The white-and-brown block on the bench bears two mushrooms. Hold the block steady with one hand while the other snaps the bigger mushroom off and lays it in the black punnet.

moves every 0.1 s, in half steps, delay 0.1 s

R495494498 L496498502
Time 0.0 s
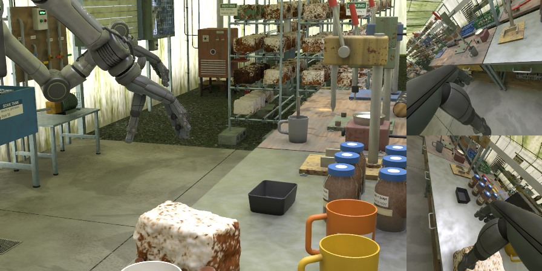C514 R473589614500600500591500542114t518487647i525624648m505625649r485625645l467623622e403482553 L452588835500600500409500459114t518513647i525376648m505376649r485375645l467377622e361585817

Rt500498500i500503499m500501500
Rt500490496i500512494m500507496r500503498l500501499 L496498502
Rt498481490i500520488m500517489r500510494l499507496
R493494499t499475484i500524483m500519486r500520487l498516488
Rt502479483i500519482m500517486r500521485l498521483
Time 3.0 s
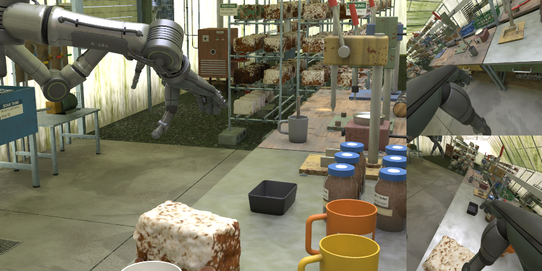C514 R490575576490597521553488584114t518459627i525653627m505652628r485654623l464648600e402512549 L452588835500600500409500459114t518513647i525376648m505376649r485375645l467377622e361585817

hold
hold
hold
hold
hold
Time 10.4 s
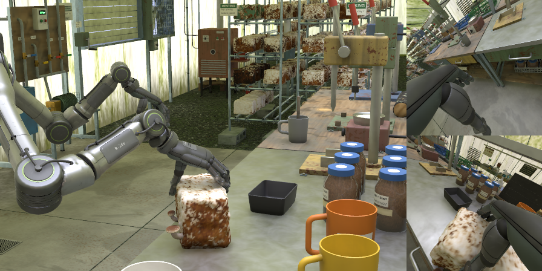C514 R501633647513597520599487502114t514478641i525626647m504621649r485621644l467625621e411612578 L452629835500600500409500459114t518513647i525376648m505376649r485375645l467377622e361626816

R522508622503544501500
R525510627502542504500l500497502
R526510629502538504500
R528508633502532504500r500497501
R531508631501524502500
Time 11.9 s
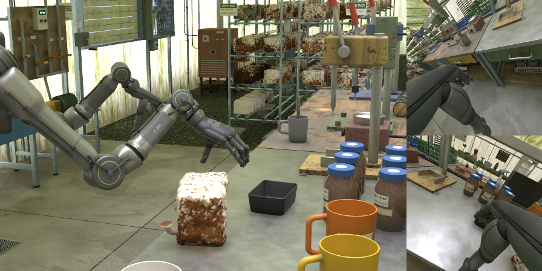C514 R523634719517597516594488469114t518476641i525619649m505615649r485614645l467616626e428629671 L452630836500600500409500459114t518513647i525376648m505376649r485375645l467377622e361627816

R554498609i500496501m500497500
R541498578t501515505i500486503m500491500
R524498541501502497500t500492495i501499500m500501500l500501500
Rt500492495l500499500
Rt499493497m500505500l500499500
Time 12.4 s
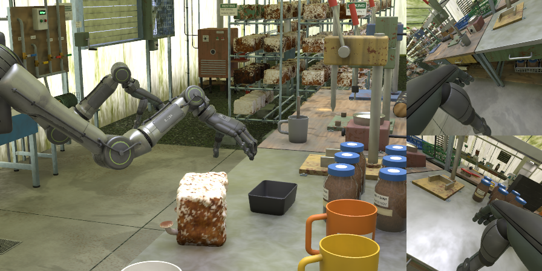C514 R532634736517597515594488469114t518477641i525609650m505611649r485614645l467616626e433618685 L452630836500600500409500459114t518513647i525376648m505376649r485375645l467377622e361627816

Rt500505503
R498498496t500509506
Rt500506504
Rt500501501
Rt500501501
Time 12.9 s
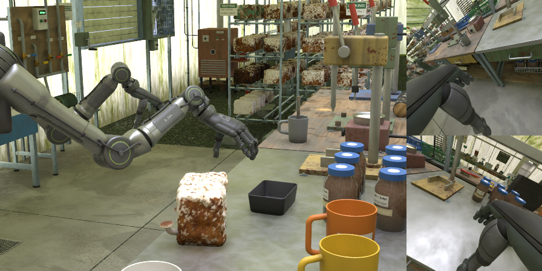C514 R532634736518597516594488468114t518481644i525614649m505614649r485614645l468611628e433618686 L452630836500600500409500458114t518513647i525376648m505376649r485375645l467377622e361627816

Rt500505503
R497498499t500509504
Rt500511503
Rt500511502
R499498498t500505501
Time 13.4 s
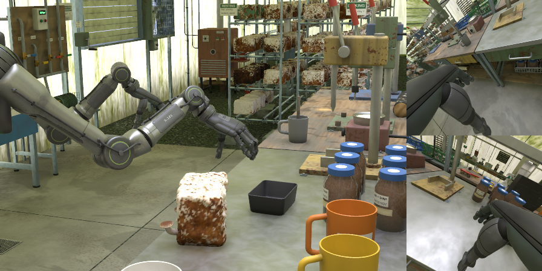C514 R532634736518597516594488468105t518491648i525614649m505614649r485614645l468611628e433618686 L452630836500600500409500459114t518513647i525376648m505376649r485375645l467377622e361627816

hold
Rt500501499
R496494493t500498500i500505500m500505500r500505500l499508497
R489482474500498500500t500495500m500508500r500508500
R483468450500496500500t500491498i500509499m500511499r500510499l499512494
R472452422500492500500t500490496i500511496m500511497r500511498l499512493
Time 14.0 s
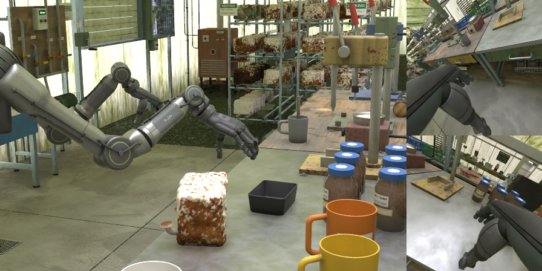C514 R531633734518597516594487469110t518492648i526619649m504620649r485621645l467616626e433619683 L452630836500600500409500459114t518513647i525376648m505376649r485375645l467377622e361627816

R465438401500490500500t500488495i500512495m500511496r500511496l500508495
R460432387500488500500t500488493i500511493m500510494r500511494l500510493
R458432384501488502500t501489493i499511493m500510493r500509494l500509494
R458442379501488502500t498490494i499511492m500511492r500511492l499513491
R456456376499488503500t497489494i500511492m500511492r500511491l498513489
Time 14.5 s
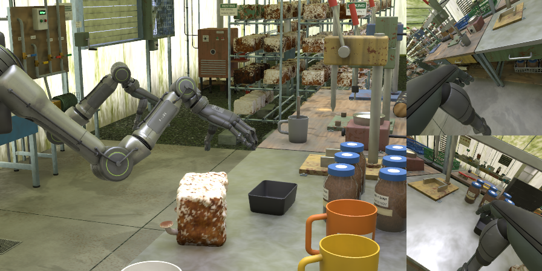C514 R524621714518597517596487475114t518474639i525637640m504637641r485638637l468630617e436623664 L452630836500600500409500459114t518513647i525376648m505376649r485375645l467377622e361627816

R454472371498486501500t500490491i500511491m500511491r500511491l497514487
R453486369499486503500t502491491i500510491m500510491r500508492
R452496367501486502500r500506494l498505494
R453498366501486502500t500497497l499504495
R453498366501486502500
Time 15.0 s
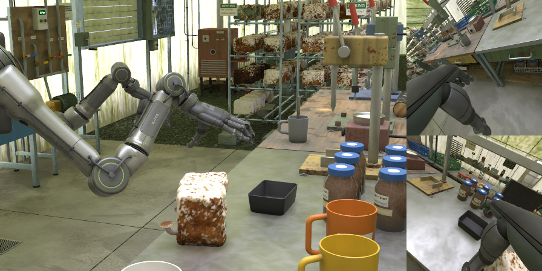C514 R515617688516597519598487484114t518460628i525652628m504653628r485652625l465644605e435624631 L452630836500600500409500459114t518513647i525376648m505376649r485375645l467377622e361627816

R452498367499486503500
R452498367501488502500
R452498367501488502500
R454498371500488500500
R455496377500488500500
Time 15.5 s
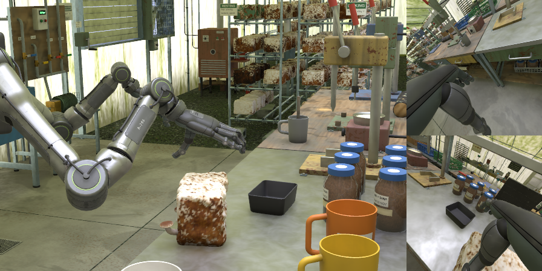C514 R506617661514597520599487494114t518458627i525652627m504653628r485653624l464646602e425611589 L452630835500600500409500459114t518513647i525376648m505376649r485375645l467377622e361627817

R459496393501488502500
R464496411501490502500
R475496441
hold
hold
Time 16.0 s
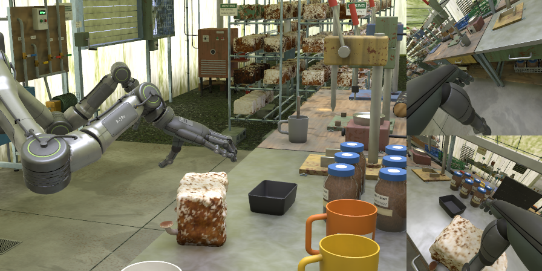C514 R499617641512597521599487501114t518458627i525652627m504653628r485653624l464646602e413589563 L452629835500600500409500459114t518513647i525376648m505376649r485375645l467377622e361627817

hold
hold
hold
hold
hold
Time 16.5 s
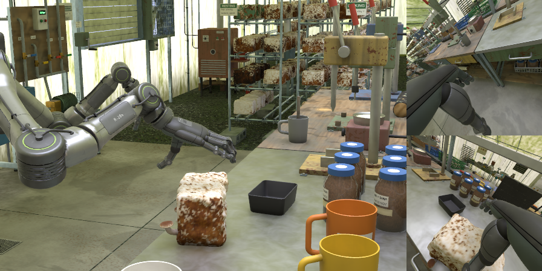C514 R499617641512597521599488501114t518458627i525652627m504653628r485653624l464646602e413589563 L452630835500600500409500459114t518513647i525376648m505376649r485375645l467377622e361627817

R497498499
hold
R496498497
hold
R497496499
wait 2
R505526497500498500500t500503502i500497503m500496503r500497503l501496505
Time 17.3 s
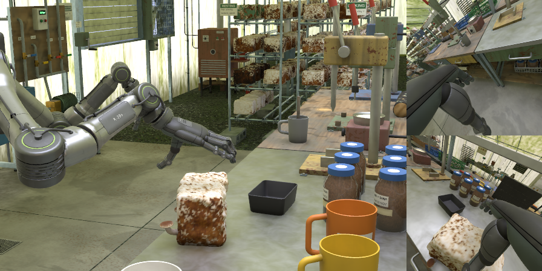C514 R499617640512597521599488501114t518458627i525652627m504653628r485653624l464646602e413588563 L452630835500600500409500459114t518513647i525376648m505376649r485375645l467377622e361627816

R513552491500496500500t500505506i500493506m500493506r500494506l502493508
R513572491500496500500t500509509i500490509m500490509r500491508l502491509
R510572493t500511508i500489509m500490509r500490509l501491508
R503566496t500512507i500489509m500489509r500489509l500490508
R500560500i500489508m500489508r500489508l500490507
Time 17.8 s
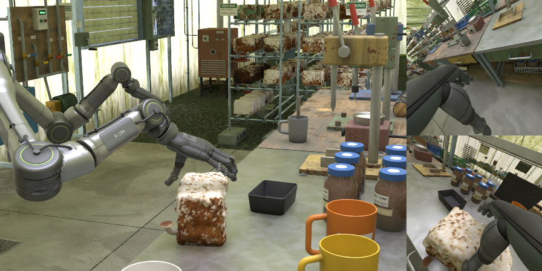C514 R501628639511597521599488503114t518469637i525640638m504641639r485642634l467634614e410596565 L452630835500600500409500459114t518513647i525376648m505376649r485375645l467377622e361627817

R497542499i500489507m500489507r500489507l500490507
Rt500502501i500489506m500489506r500489506l500491506
Rt500492497i500498501m500489504r500489504l500498501
Rt500488493m500489502r500489502l500501499
Rm500489501
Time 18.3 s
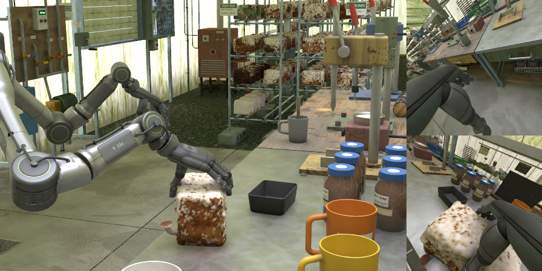C514 R502634639512597521599487503114t518469637i525634643m504624649r485622644l467626620e407604568 L452630835500600500409500458114t518513647i525376648m505376649r485375645l467377622e361627816

R495502503t500521507i500484506m500496501r500497501l500499500
R493498513501502502500t501541513i499474508m500491501l500498501
R494496528501506502500t502553509i499466508m501486501r500497501l500498502
R495498550501510502500t502540504i499466507m501485501r501490501
R500498572501514502500t503540502i500462508m501481500l500499501
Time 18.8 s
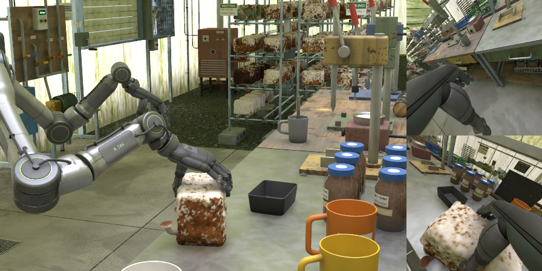C514 R502634640513597521599487500114t514488644i524629646m504621649r484620645l466626620e408607571 L452629835500600500409500459114t518513647i525376648m505376649r485375645l467377622e361627816

R504498600501518502500t505544502i500466508m501484500r501493501l500495503
R509498622500522500500r501493501
R514500637498522501500
R518502640499522503500
R521502636499520503500
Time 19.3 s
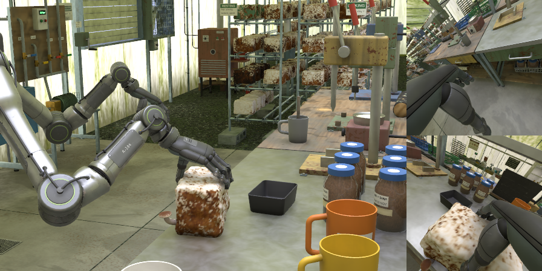C514 R504634658516597519598487487114t512488645i523631646m504621649r485620645l466625621e415623592 L452629836500600500409500458114t518513647i525376648m505376649r485375645l467377622e361626817

R524502630501516502500 L500498496
R528502628501512502500
R534502627
R538504627499504503500 L499500503
R539504624
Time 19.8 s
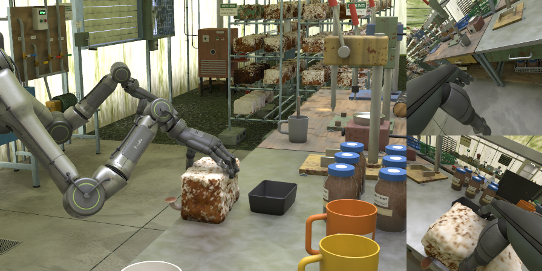C514 R510633683518597518596486477114t516490646i523632645m503622649r484621644l466625621e421635630 L452629835500600500409500458114t518513647i525376648m505376649r485375645l467377622e361627816

R539504624t501542500i501463508m502482500
R541502623
R541502623t497540500i501460509l501496502
R541502623
R541502623t495539499i501461509m502478500r502489502
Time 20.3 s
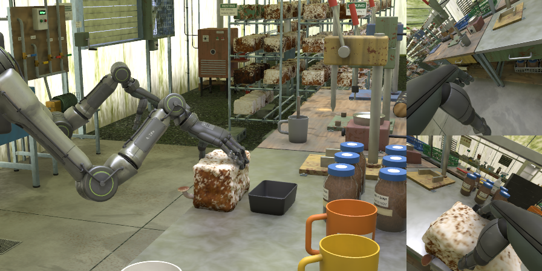C514 R520634709519597517596485476114t519492647i523634644m503625649r484623644l466626621e426632662 L452629835500600500409500459114t518513647i525376648m505376649r485375645l467377622e361627816

R541502623
R544502621t495539500i501458510m503478501l501497502
R550502623t502541500i501461510m502480501r501490502
R556502617 L501502502
R560502608l500495503
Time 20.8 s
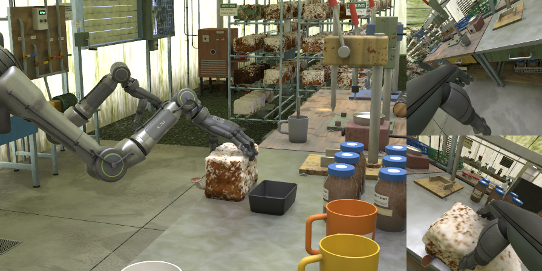C514 R528634729520597517596485476114t518492647i523636643m503625649r484624644l467626620e430625677 L452629835500600500409500458114t518513647i525376648m505376649r485375645l467377622e361627816

R562502594 L499498498
R560502579
R557502560t498541499r501491502
R551502548
R543502534 L500500500
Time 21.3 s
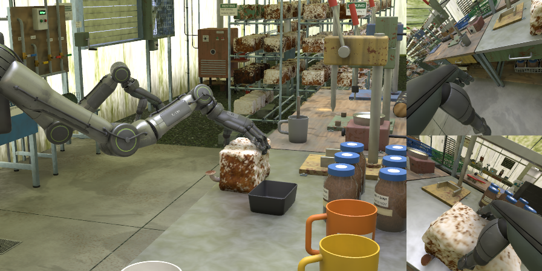C514 R541634747520597516596485476114t520492647i523636643m503625649r484624644l466625621e439607692 L452629836500600500409500458114t518513647i525376648m505376649r485375645l467377622e361627816

R531502524t496541499i501458510l501496502
R521502514
R510502506
Rt496541499i501456511r502491502l501498501
hold
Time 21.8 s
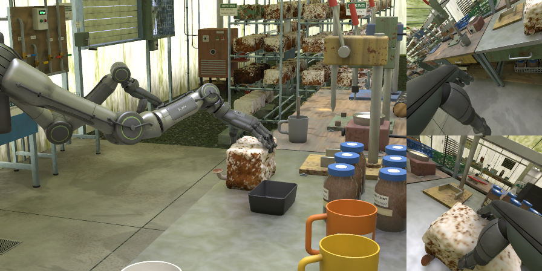C514 R545633750520597517596484476114t519492647i523637643m503625649r484624644l467625621e442601694 L452629836500600500409500459114t518513647i525376648m505376649r485375645l467377622e361627816

hold
Rt495541499l500498501 Lt506497501i500497499m500499500
Lt540472501i502485493m500490499r500496499
Lt567437486i504468481m500473494r498484495l497495497
Lt560407462i506461472m500457483r496470486l493491494
Lt515400445i505468474m500462480r495464477l489484487
Lt482427457m501473481r497477484l490483484
